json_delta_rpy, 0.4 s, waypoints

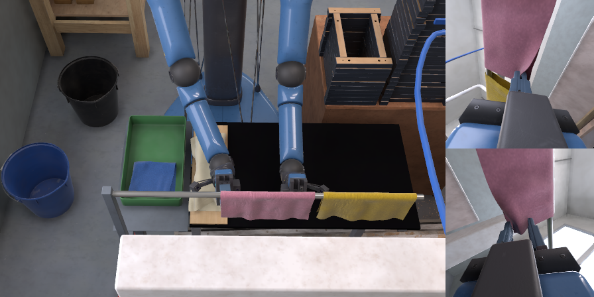R 736 6 240, 87 6 50, -49 -3 87, 34. L 740 213 232, 85 -1 53, 53 0 -85, 2. Base. Camera 1361 -18 1542, -53 1 -85, 0 100 1

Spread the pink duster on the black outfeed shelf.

{"right": {"position": {"x": 2.0, "y": -0.1, "z": -0.4}, "grip": 0.26}, "left": {"rotation": {"roll": 0.0, "pitch": -0.1, "yaw": 0.0}, "grip": 0.00}, "base": {"forward": 0.2, "left": 0.0, "turn_left": 0.0}}
